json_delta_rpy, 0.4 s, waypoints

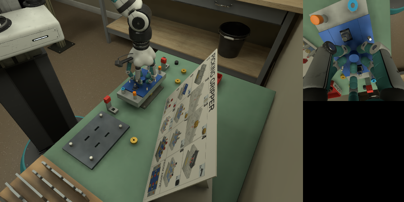R 410 409 83, 0 -1 -100, -63 78 -1, 34, tips 0 -25 146, 24 -8 146, 15 20 146, -15 20 146, -23 -8 146. Base. Camera 961 76 636, -56 38 -73, 58 82 -2

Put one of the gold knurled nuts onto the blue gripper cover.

{"arm": {"position": {"x": -0.5, "y": 0.2, "z": 16.1}, "grip": 0.23, "thumb": {"thumb_x": 0.0, "thumb_y": -2.1, "thumb_z": 0.0}, "index": {"index_x": 1.1, "index_y": 0.0, "index_z": 0.0}, "middle": {"middle_x": 0.6, "middle_y": 0.8, "middle_z": 0.0}, "ring": {"ring_x": -0.8, "ring_y": 0.8, "ring_z": -0.1}, "little": {"little_x": -2.0, "little_y": -1.0, "little_z": -0.1}}, "base": {"forward": 0.1, "left": 0.0, "turn_left": 0.0}}
